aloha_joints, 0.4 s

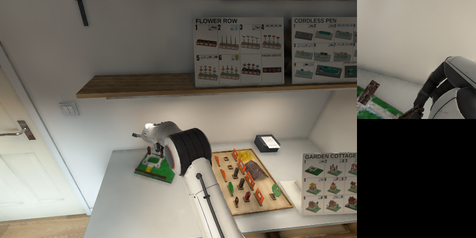R joints -20 48 76 -58 42 68, 808 185 77, 2 -1 -100, 91 -42 2, 2, tips 24 49 154, 26 81 157, 9 64 89, -14 61 80, -31 60 72. Torso joints 536. Base. Camera 32 150 823, 84 -7 -54, -9 -100 0
[-0.350, 0.836, 1.332, -1.020, 0.734, 1.193, 0.02, 0.024, 0.049, 0.154, 0.026, 0.081, 0.157, 0.009, 0.064, 0.089, -0.014, 0.061, 0.080, -0.031, 0.060, 0.072, 0.536, 0.000, 0.000, 0.000]

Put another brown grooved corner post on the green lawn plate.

[-0.352, 0.848, 1.335, -1.035, 0.722, 1.218, 0.00, 0.025, 0.056, 0.151, 0.027, 0.074, 0.154, 0.009, 0.064, 0.089, -0.015, 0.061, 0.079, -0.031, 0.060, 0.072, 0.536, 0.000, 0.000, 0.000]
